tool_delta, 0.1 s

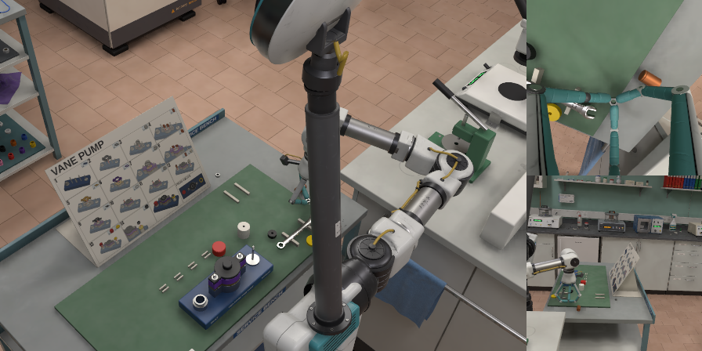R 192 1365 1209, -1 100 0, 67 0 74, 11, tips 0 -13 167, 9 5 168, -10 6 167. Camera 1375, 3 72 70, 100 -5 0

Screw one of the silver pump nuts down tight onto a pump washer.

R500499491500500500497t500501500i499499499m501499500
